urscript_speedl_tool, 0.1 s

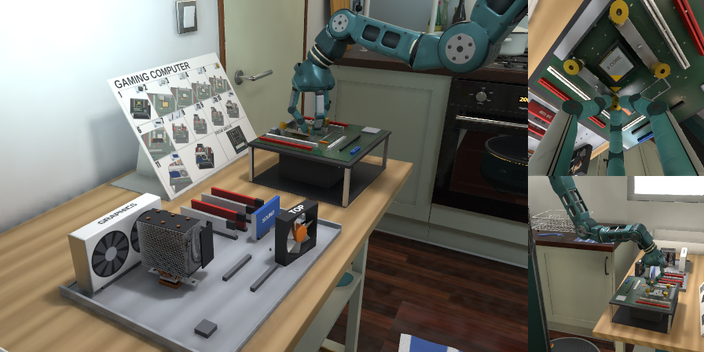R 115 348 1064, 1 100 -2, 96 -2 -26, 11, tips 0 -15 152, 12 7 151, -11 6 151. Base. Camera 488, 0 41 91, 100 0 0

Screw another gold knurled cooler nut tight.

speedl(in_tool([0.007, -0.002, 0.000, -0.06, 0.03, 0.12]), a=5)
rq_move(255)
set_thumb([0.000, 0.000, 0.000])
set_index([0.000, 0.000, 0.000])
set_middle([0.000, 0.000, 0.000])
set_base([0.000, 0.000, 0.00])
